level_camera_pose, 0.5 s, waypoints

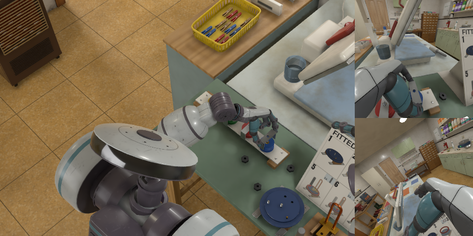R 428 1161 801, -27 47 84, 96 2 29, 119, tips 21 -14 152, 30 130 154, 6 130 155. L 240 1651 1077, 36 86 -36, -72 0 -70, 45, tips 21 -12 153, 21 -100 155, 9 -56 79. Camera 2547, -5 81 58, 100 6 0
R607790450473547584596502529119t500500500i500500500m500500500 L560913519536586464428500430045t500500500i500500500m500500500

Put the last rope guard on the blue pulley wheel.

L560913519536586464428501431030t501481498i502519498m500501501
